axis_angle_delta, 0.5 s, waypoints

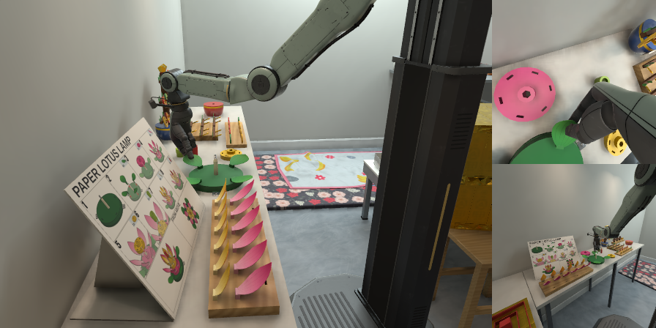R 535 -335 51, -32 57 -75, 20 -74 -65, 0, tips 20 44 150, 22 63 151, 8 53 80, -13 50 71. Base. Camera 572 877 517, -18 -91 -38, -98 20 0

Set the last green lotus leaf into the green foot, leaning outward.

position: 0.2 -0.3 0.4; rotation: -1.00 -0.01 0.07 0.1; gripper: 1.4; thumb: 0.0 -1.1 -0.1; index: -0.2 1.9 -0.1; middle: 0.0 0.0 0.7; ring: 0.0 -0.1 0.6
base: 0.0 0.0 0.0
